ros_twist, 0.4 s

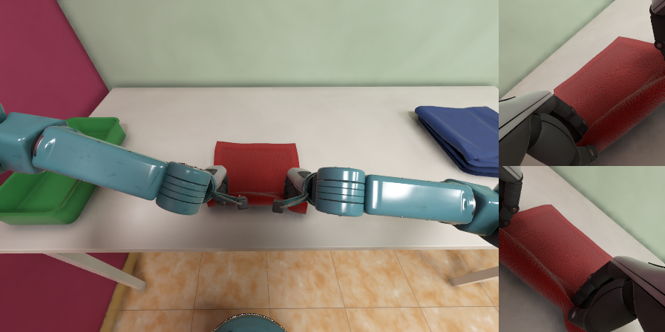R 435 -105 841, -3 9 -100, 100 0 -3, 3, tips 16 39 123, 21 57 124, 5 57 124. L 442 69 841, -2 -8 -100, -100 0 2, 10, tips 16 -35 123, 21 -60 124, 5 -60 125. Base. Head 0 50. Camera 172 0 1291, 64 0 -77, 0 -100 0

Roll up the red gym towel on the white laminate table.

right_twist: {linear: {x: 0.031, y: 0.001, z: 0.017}, angular: {x: 0.00, y: 0.45, z: 0.00}}
right_gripper: {position: 0.000}
right_thumb: {thumb_x: 0.000, thumb_y: 0.000, thumb_z: 0.000}
right_index: {index_x: 0.000, index_y: 0.000, index_z: 0.000}
right_middle: {middle_x: 0.000, middle_y: 0.000, middle_z: 0.000}
left_twist: {linear: {x: 0.029, y: 0.001, z: 0.017}, angular: {x: -0.01, y: 0.46, z: 0.00}}
left_gripper: {position: 0.000}
left_thumb: {thumb_x: 0.000, thumb_y: 0.000, thumb_z: 0.000}
left_index: {index_x: 0.000, index_y: 0.000, index_z: 0.000}
left_middle: {middle_x: 0.000, middle_y: 0.000, middle_z: 0.000}
cmd_vel: {linear: {x: 0.000, y: 0.000}, angular: {z: 0.000}}
head: {pan: 0.00, tilt: 0.00}
